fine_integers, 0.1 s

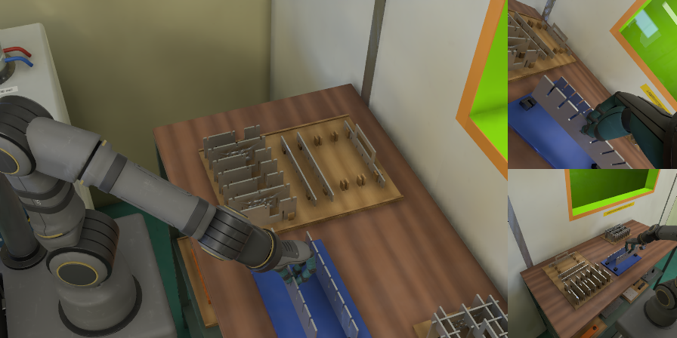R 374 -136 107, 4 0 -100, 100 2 4, 0, tips 13 34 105, 18 45 106, 3 45 105. Base. Camera 116 -702 1015, 22 65 -72, 95 -32 0
37375,-13560,10731,21827,22172,495,0,1288,3430,10467,1751,4520,10577,337,4545,10508,0,0,0

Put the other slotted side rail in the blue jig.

37351,-13760,9517,21886,22089,421,0,1519,4533,10064,1732,3783,10291,360,4183,10330,6,0,0
